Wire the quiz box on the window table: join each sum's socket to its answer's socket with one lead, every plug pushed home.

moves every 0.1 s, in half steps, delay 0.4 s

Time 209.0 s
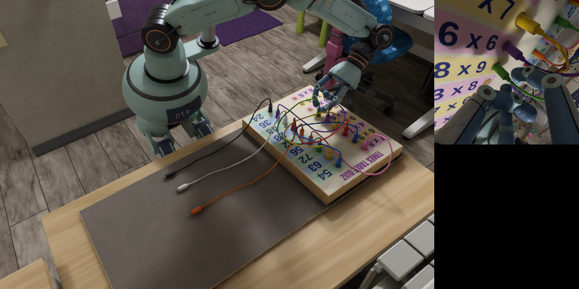C546 R571679456438567459442426466023t500528601i513507646m487507646e533598490

hold
R508480506
R514456511t500500499
R506430508502496501500
R492412501508490506500
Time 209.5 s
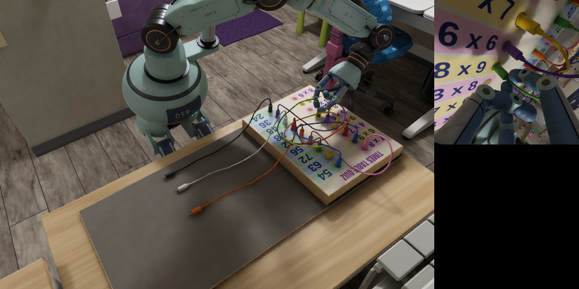C546 R571679456438567459442426466019t500528602i511506647m490506647e533598490

R471408492518480512500
R454420483529470518500
R442440476534464522500t500500501
R435462475532464524500
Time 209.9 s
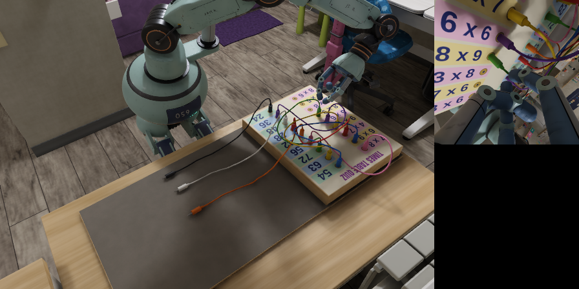C546 R573667457439567459443426463019t500528601i510506647m490506647e530592492

R429478473532464524500
R427488472534464522500
R427494472534464522500
R426496471535462523500t500500499
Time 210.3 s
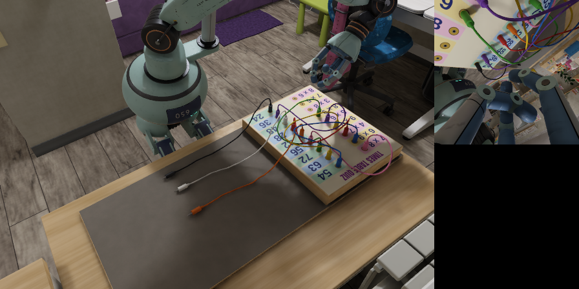C546 R562652453439568459465431437019t500528602i510506647m490506647e519577489

R427498472534464522500
R425500472534462522500
R425500472532462524500
R427498472532464524500
